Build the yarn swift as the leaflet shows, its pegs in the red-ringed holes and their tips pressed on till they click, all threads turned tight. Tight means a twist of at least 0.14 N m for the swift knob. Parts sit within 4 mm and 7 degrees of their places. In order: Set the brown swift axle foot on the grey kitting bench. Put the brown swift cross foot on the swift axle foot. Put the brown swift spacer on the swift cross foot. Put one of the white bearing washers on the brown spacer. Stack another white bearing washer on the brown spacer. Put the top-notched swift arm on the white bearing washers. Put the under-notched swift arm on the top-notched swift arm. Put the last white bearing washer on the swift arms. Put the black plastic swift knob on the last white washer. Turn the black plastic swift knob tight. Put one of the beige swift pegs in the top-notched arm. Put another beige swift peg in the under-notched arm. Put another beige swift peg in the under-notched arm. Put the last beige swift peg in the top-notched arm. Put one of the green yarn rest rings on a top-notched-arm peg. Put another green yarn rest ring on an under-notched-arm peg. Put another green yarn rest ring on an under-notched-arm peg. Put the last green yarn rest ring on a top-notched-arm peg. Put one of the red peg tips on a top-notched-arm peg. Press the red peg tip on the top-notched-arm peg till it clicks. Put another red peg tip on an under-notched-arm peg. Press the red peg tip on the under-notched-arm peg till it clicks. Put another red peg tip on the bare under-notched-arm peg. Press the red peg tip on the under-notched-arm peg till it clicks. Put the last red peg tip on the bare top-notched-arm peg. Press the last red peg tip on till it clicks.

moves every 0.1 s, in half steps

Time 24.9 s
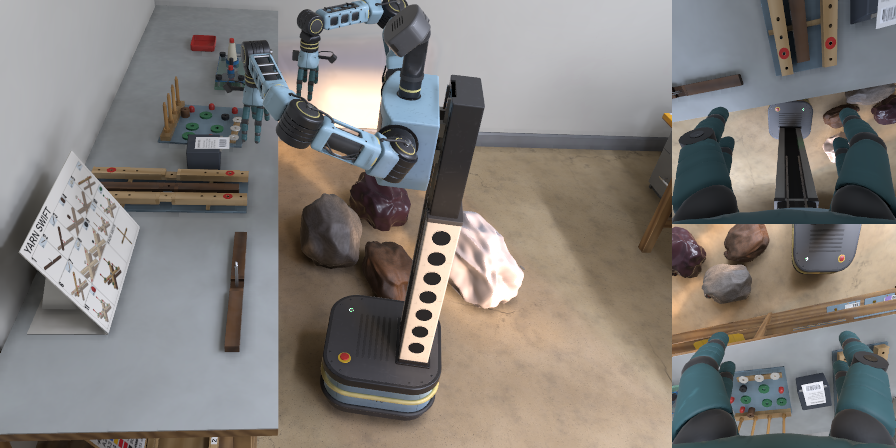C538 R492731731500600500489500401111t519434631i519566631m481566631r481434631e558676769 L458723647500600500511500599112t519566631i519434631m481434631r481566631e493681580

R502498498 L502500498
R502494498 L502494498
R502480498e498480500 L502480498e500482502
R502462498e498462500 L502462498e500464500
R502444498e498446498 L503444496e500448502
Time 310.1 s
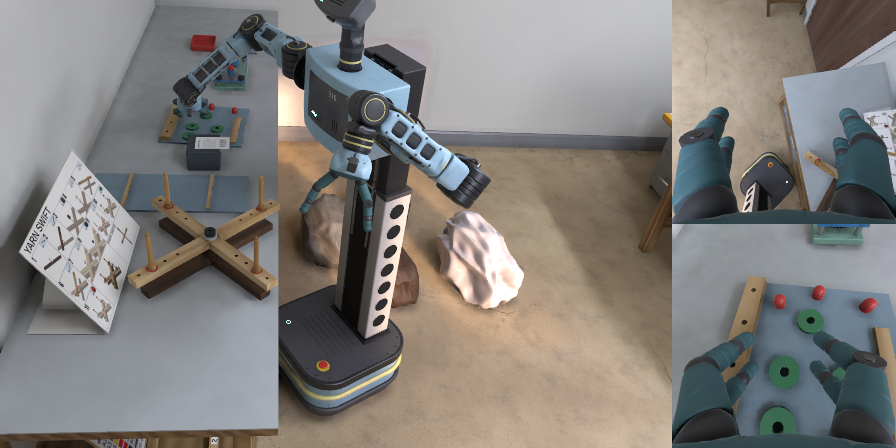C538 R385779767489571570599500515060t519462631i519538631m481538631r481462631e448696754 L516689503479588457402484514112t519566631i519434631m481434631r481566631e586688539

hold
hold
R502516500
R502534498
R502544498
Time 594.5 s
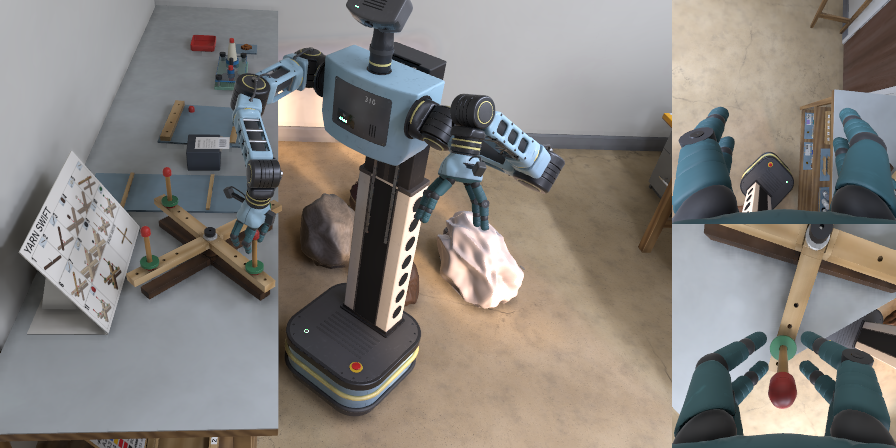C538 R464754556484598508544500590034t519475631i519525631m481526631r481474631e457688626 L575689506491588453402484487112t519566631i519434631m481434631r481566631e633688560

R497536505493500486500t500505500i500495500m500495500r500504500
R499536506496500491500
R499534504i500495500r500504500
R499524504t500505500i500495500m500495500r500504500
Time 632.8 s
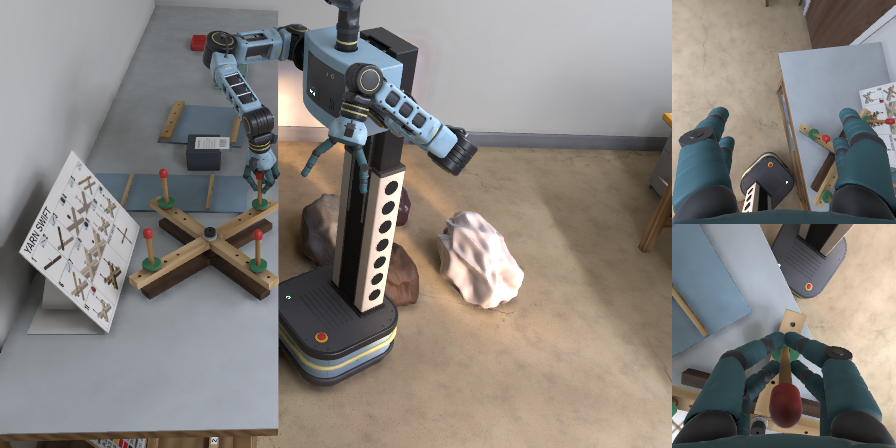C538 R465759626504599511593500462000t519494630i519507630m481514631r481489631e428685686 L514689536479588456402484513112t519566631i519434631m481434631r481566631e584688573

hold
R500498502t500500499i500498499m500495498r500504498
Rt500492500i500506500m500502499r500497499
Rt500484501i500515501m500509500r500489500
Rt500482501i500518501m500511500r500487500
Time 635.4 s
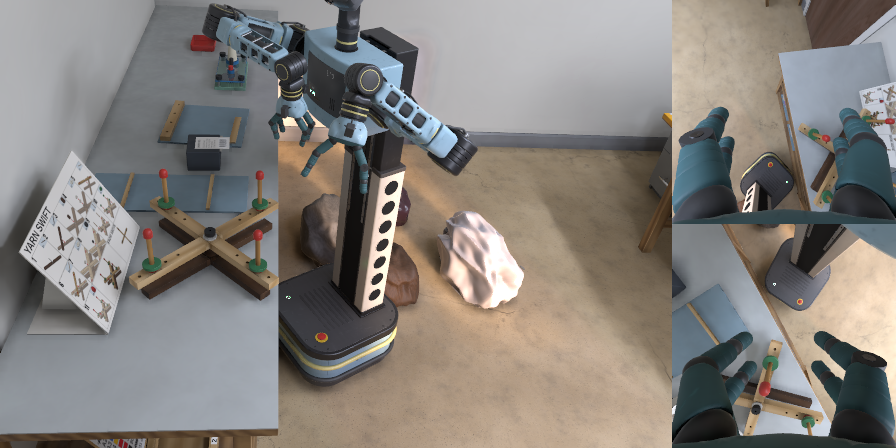C538 R485727646504599511593501462063t519460631i519539631m481540631r481460631e429667693 L514689536480588457402484513112t519566631i519434631m481434631r481566631e584688573

hold
hold
R481506484t500512500i500488500m500488500r500512500
R459514461
R435522436t500512500i500488500m500488500r500512500
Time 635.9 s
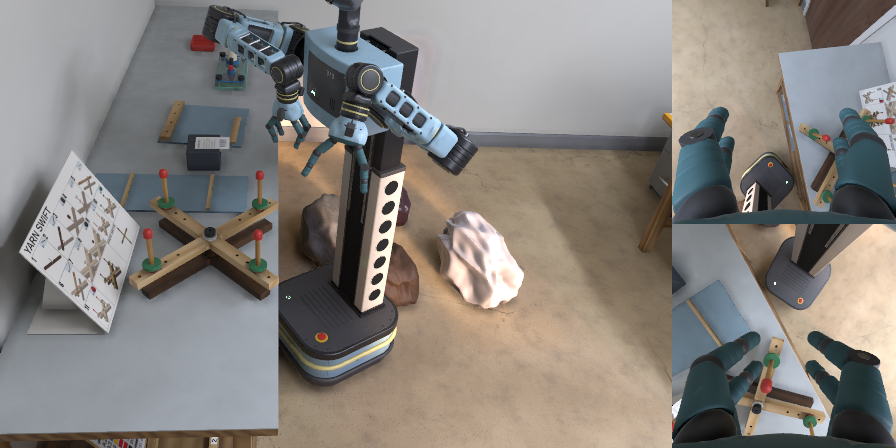C538 R481729642504599512593500462045t519470631i519531632m481531631r481469631e428668693 L514689536479588456402484513112t519566631i519434631m481434631r481566631e584688573

R420528421t500503499i500496499m500495499r500504499
R418538421t500505499i500492498m500492498r500508498
R427550428t500502499i500497499m500497499r500503499
R449564451t500505499i500493499m500494499r500507499
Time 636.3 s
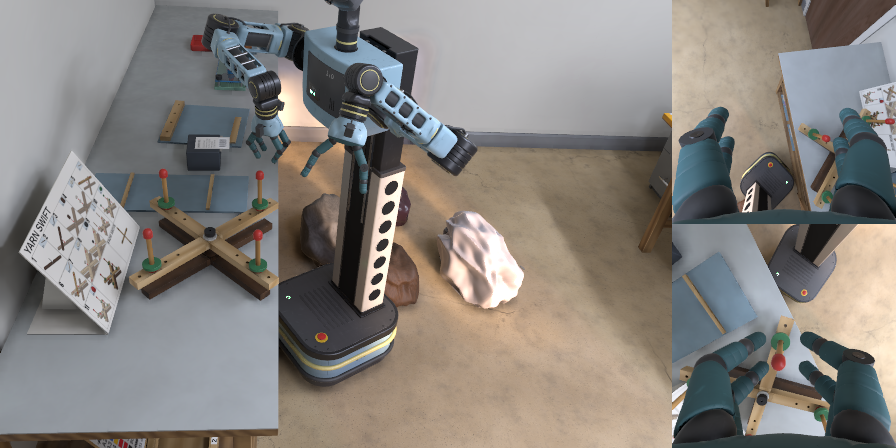C538 R468736629505599512593500462034t519474630i519524630m481525630r481475630e429673690 L514689536480588456402484513112t519566631i519434631m481434631r481566631e584688573

R471576474t500501500i500499500m500499500r500501500
R488584489t500503500i500495500m500495500r500505500
R496586499t500499501i500503501m500502501r500498501
R498576502m500503501
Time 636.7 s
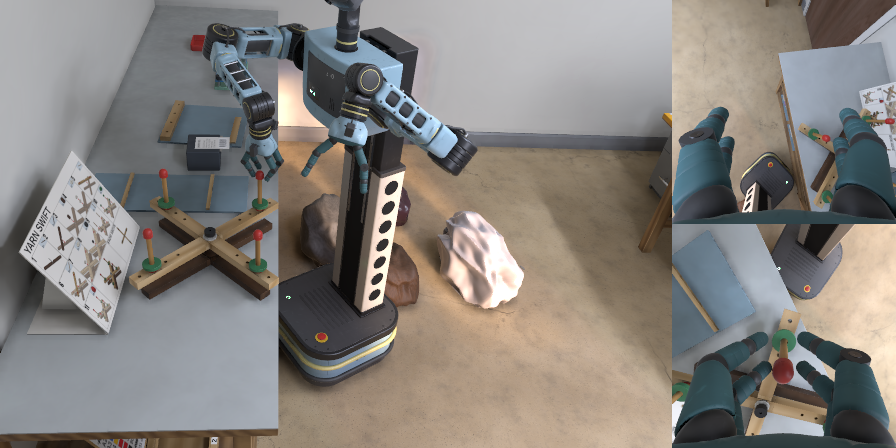C538 R466749626504599512593500462030t519476631i519522631m481522630r481477630e429680687 L514689536479588456402484513112t519566631i519434631m481434631r481566631e584688573

R500560502t500503501i500497501m500497501r500503501
R500548502t500504500
R501540504t500505500i500495500
R501526504t500505500i500494500m500495500r500505500
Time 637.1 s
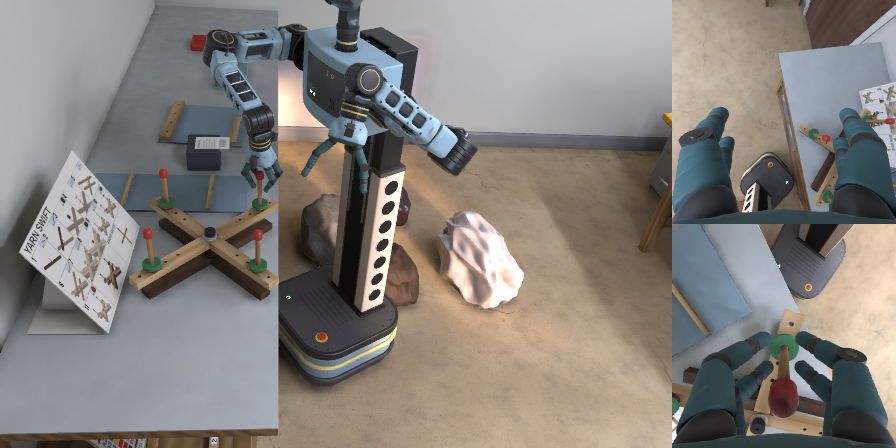C538 R466758626504599512593500462023t519480631i519519631m481520631r481480631e429684686 L514689536480588456402484513112t519566631i519434631m481434631r481566631e584688573

R501514504t500505500i500494500m500495500r500505500
Rt500505500m500495500r500505500
Rt500505500i500494500m500495500r500505500
Rt500505500i500494500m500495500r500505500
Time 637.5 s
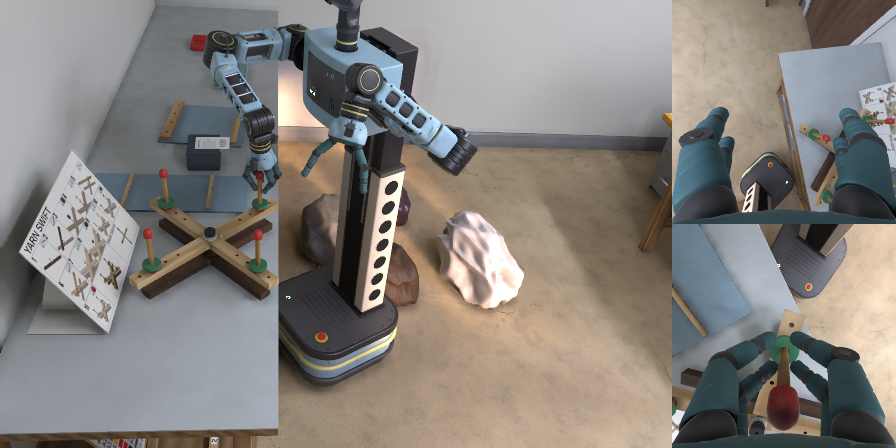C538 R466759626504599512593500462011t519486631i519513631m481514631r481486631e429685686 L514689536479588456402484513112t519566631i519434631m481434631r481566631e584688573

Rt500505500i500494500m500495500r500505500
Rt500505500i500494500m500499500r500501500
Rt500505500i500494500
R500500502t500505500m500500499
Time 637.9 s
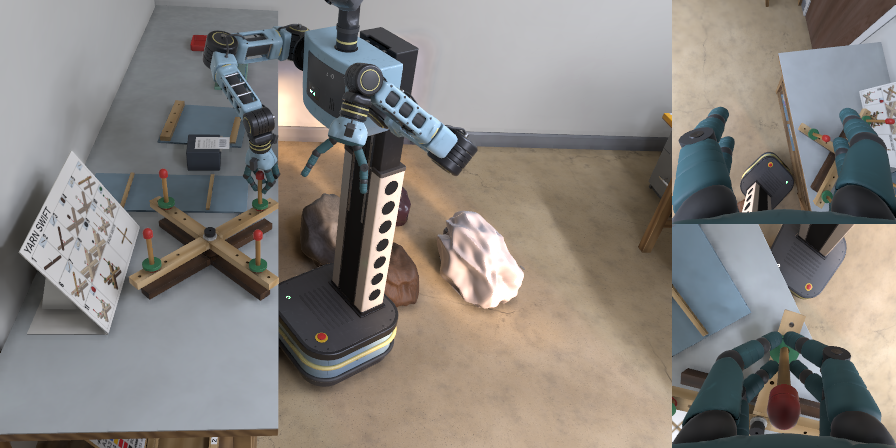C538 R466759626504599512593500462000t519492631i519507631m481514632r481486632e429685686 L514689536480588456402484513112t519566631i519434631m481434631r481566631e584688573

Rt500505500
Rt500502499i500495498m500493498r500507498
Rt500502498i500495497
R502498502t500503498i500493497m500491498r500508498
R504498501m500492498
R506498499500502500500
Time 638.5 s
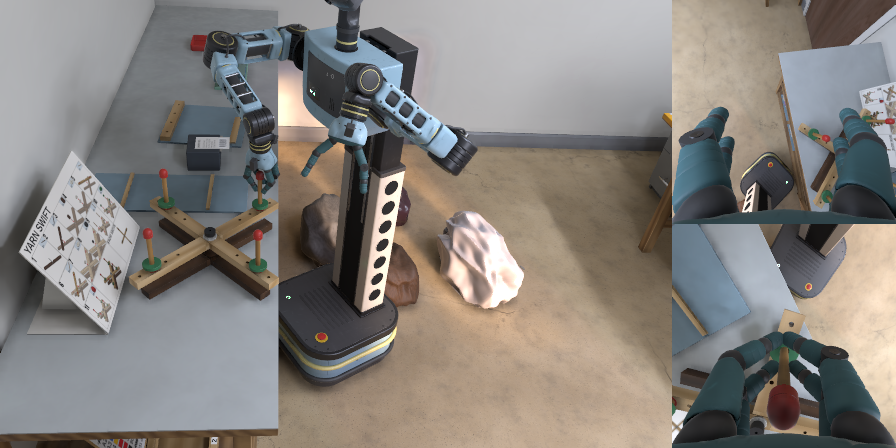C538 R466759626504599512593500462000t519493631i519505631m481512632r481487632e429685686 L514689536480588456402484513112t519566631i519434631m481434631r481566631e584688573

R506500499500504500500r500508497
hold
R504500501
hold
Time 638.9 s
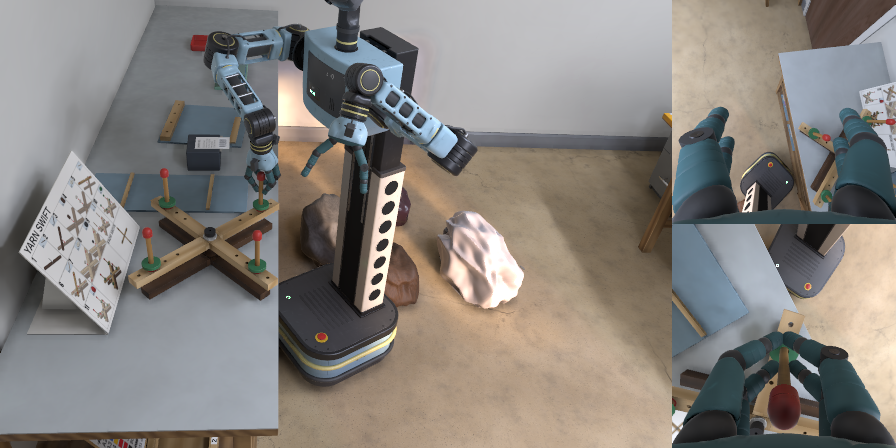C538 R467759626504599512592500461000t519493631i519505631m481512632r481487632e429685685 L514689536480588456402484513112t519566631i519434631m481434631r481566631e584688573

Rt500503498
Rt500502498i500495497
Rt500502498
Rt500502499
Rt500497500i500502499m500498498r500503498
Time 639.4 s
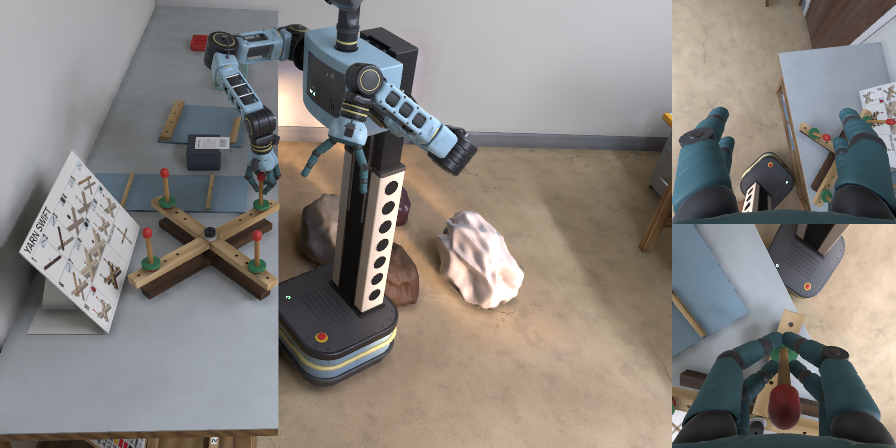C538 R467759626504599512592500461000t519492630i519505630m481512632r481487632e429685685 L514689536479588456402484513112t519566631i519434631m481434631r481566631e584688573

Rt500488501i500514501m500507499r500494499
Rt500482501i500521501m500512500r500488500
Ri500519501m500513500r500487500
Rm500509500
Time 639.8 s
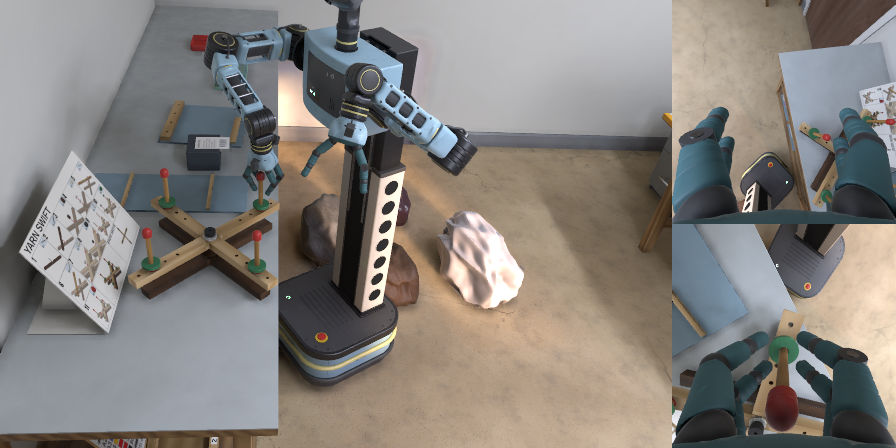C538 R467759626504599512592500461031t519475631i519523631m481523631r481477632e429685685 L514689536480588456402484513112t519566631i519434631m481434631r481566631e584688573

Rr500496500
Rt500500499i500501500
Rt500501500
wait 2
R499470504
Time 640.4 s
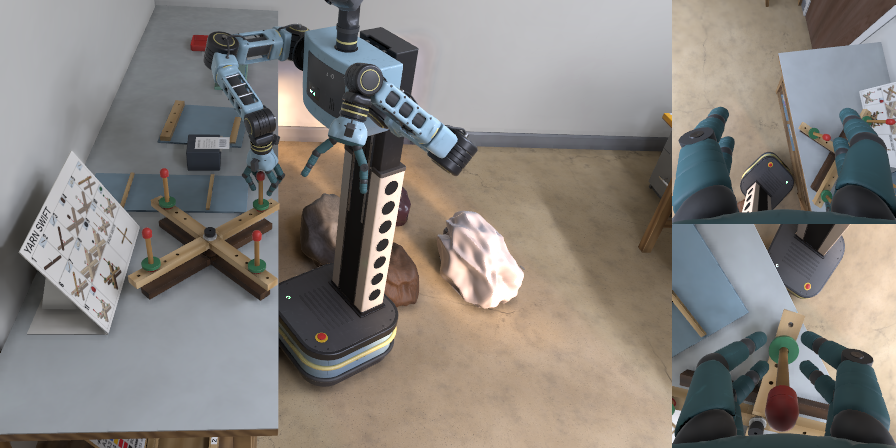C538 R467759626505599512592500461034t519475631i519525631m481526631r481475631e429685685 L514689536479588456402484513112t519566631i519434631m481434631r481566631e584688573

R499438504
R500402502
R501378504t500494500i500505500m500505500r500495500
R508368510t500485500i500515500m500514500r500485500
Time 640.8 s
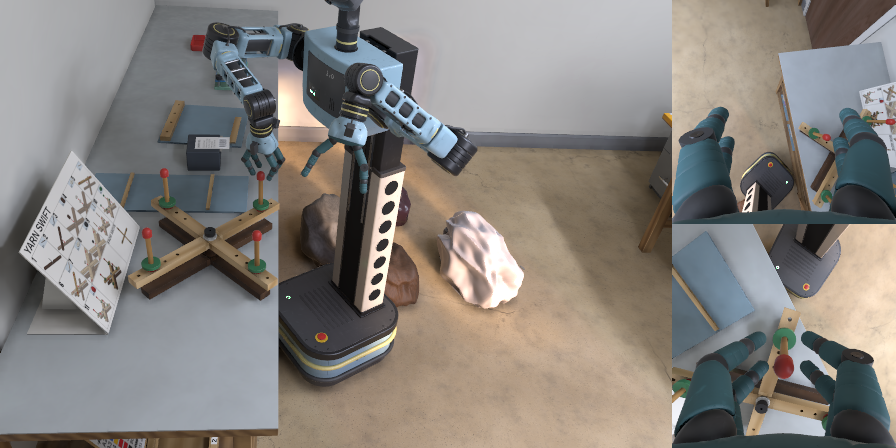C538 R467743626504599511592500461038t519472631i519527631m481528631r481473632e429679687 L514689536480588456402484513112t519566631i519434631m481434631r481566631e584688573

R520372522
R544394547
R566420570
R583446588
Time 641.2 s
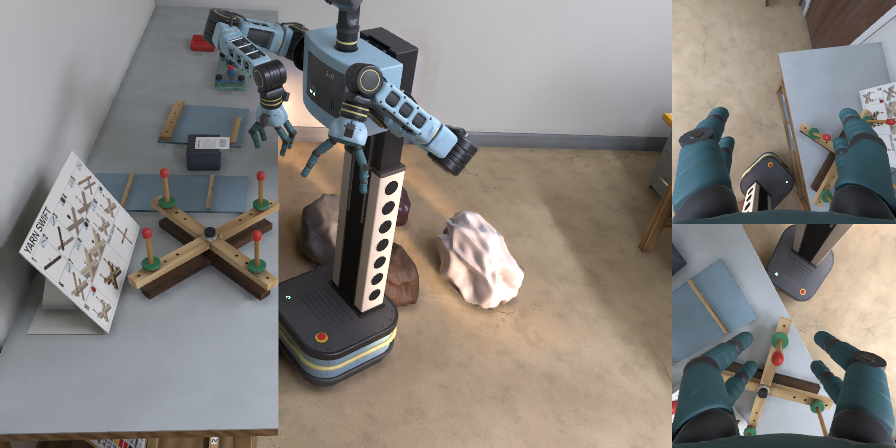C538 R474726633504599511592500461063t519460631i519540631m481539631r481460632e429670690 L514689536480588457402484513112t519566631i519434631m481434631r481566631e584688573

R586464590
R570488577
R550508555
R526514532
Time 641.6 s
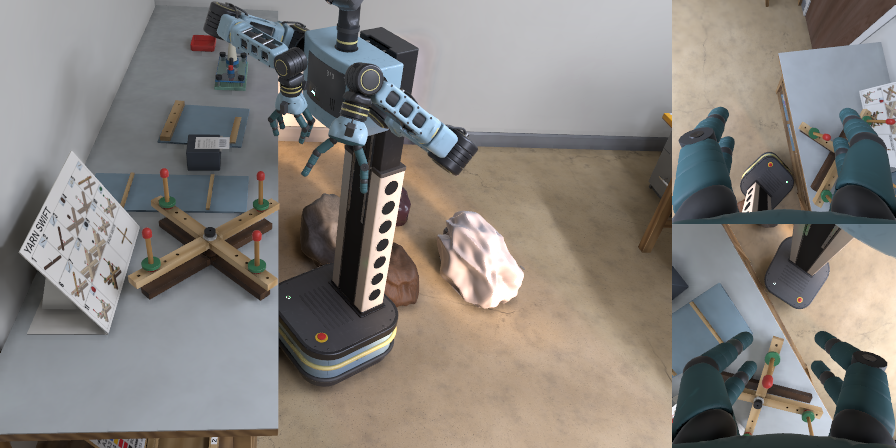C538 R485724644504599511592501461063t519460631i519540631m481539631r481460631e429665693 L514689536479588456402484513112t519566631i519434631m481434631r481566631e584688573

hold
R505504507500500498500
hold
hold
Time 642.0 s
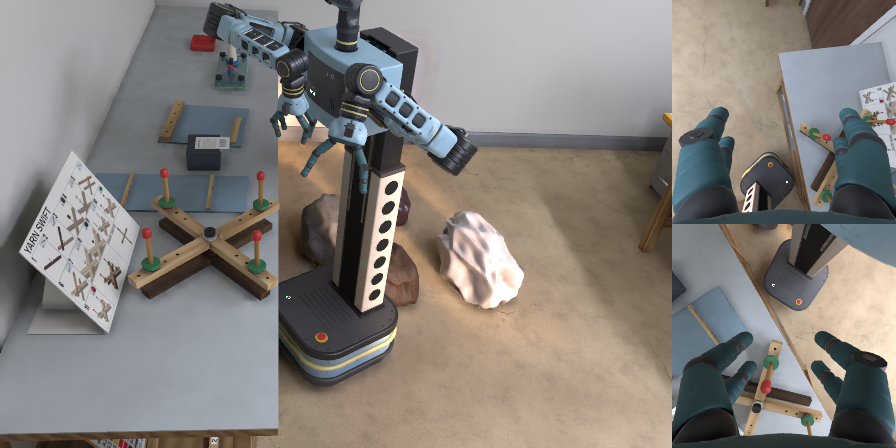C538 R486725645505599511592500461063t519460631i519540631m481539631r481460631e429666693 L514689536480588457402484513112t519566631i519434631m481434631r481566631e584688573

hold
hold
hold
hold
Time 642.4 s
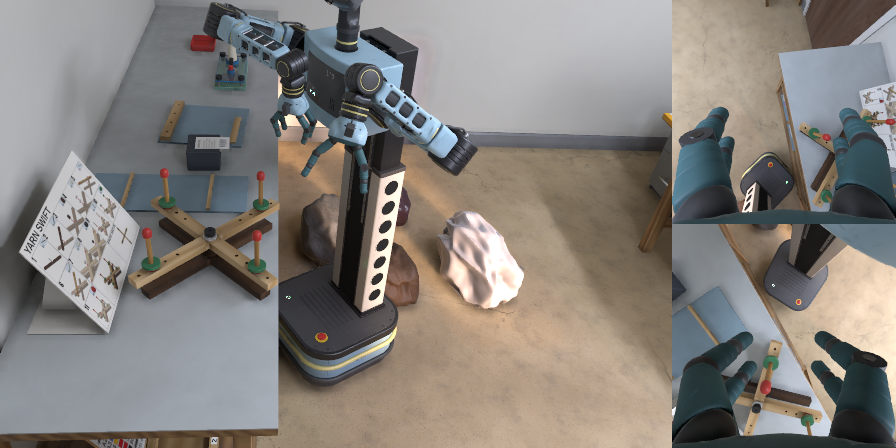C538 R486725645505599511592500461063t519460631i519540631m481539631r481460631e429666693 L514689536479588456402484513112t519566631i519434631m481434631r481566631e584688573

hold
hold
hold
hold
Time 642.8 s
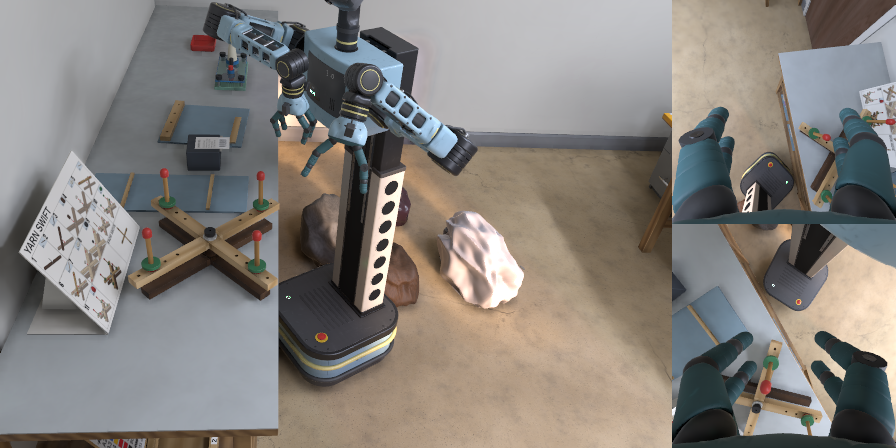C538 R486725645505599511592500461063t519460631i519540631m481539631r481460631e429666693 L514689536480588457402484513112t519566631i519434631m481434631r481566631e584688573

done
